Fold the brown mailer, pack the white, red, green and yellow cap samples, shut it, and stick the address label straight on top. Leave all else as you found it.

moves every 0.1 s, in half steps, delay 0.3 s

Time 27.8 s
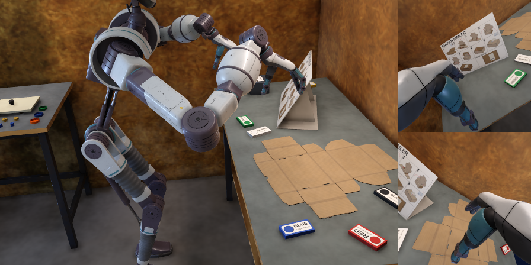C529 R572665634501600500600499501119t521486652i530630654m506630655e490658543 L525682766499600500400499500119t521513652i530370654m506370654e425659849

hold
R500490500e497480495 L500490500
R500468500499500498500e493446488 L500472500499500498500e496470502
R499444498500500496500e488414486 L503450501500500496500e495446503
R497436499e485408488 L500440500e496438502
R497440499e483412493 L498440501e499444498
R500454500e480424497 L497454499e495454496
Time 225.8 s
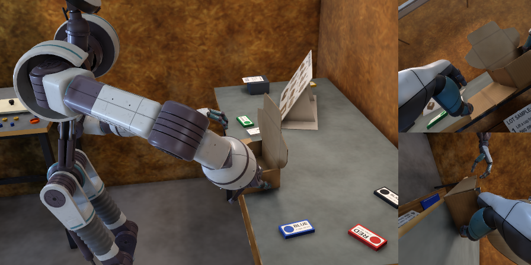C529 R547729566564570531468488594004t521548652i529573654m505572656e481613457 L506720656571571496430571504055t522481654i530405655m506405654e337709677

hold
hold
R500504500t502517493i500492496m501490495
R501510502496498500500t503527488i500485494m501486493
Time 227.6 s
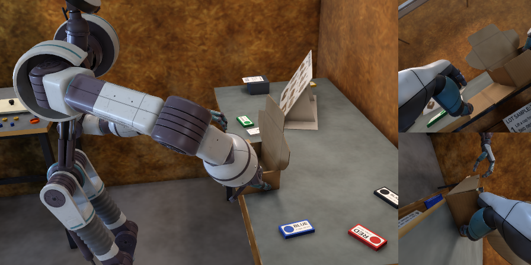C529 R547731567563573528468491594003t522549652i530573654m506572656e483611460 L505721655570571495429570503054t522480654i530405655m506405654e336709676

L488516447472496524500t500492499i500506499m500503499
L500520448476496519500t500499500i501500500m500501500
L516524449485494515500t500501500i500498500e527526448
L529528453492494511500e537528455
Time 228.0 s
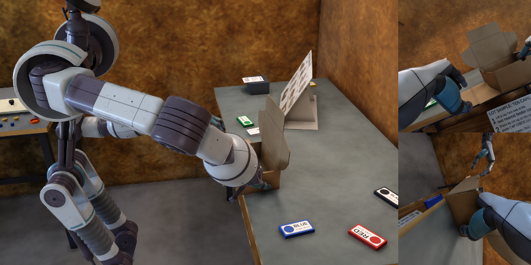C529 R547731567563573528468491594003t522549652i530573654m506572656e483611460 L502724645559579483419558490046t522475653i529410655m506408654e336711670

L538524457497496508500e550526474
L546510467498498517500e573528497
L550490476497500529500t500501500e604532513
L545476478496504536500e621530520
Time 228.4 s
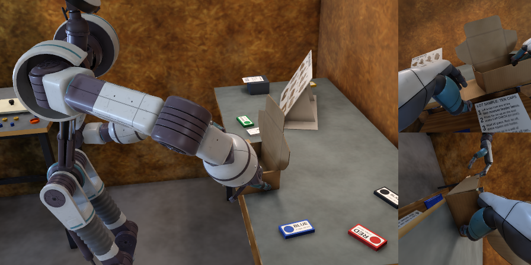C529 R547731567563573528468491594003t522549652i530573654m507572656e483611460 L503729635551583476414547481044t522474653i530410655m506409654e341715661

L534478475495506539500e620524518
L526478468496506536500e611518505
L523480463496504531500t500498500i500502500m500502500e602514496
L518486457497502524500t500494500i500505500m500505500e589506505
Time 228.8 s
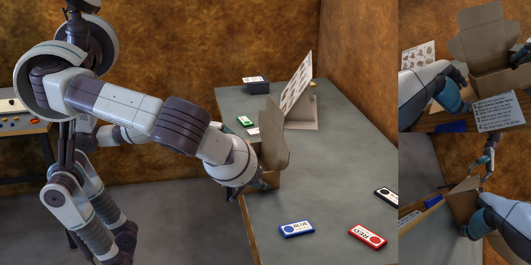C529 R547731567563573528468491594003t522549652i530573654m507572656e482612459 L511729629537589474407532480045t522474653i530409655m506409654e359721661

L516490453497500520500t500491500i500508500m500508500e576500519
L511494453499500514500t500489500i500510500m500510500e558500508
L509496457498502510500t500499500i500501500m499500500
L503498462498504510500t501494498i500501499m500499499
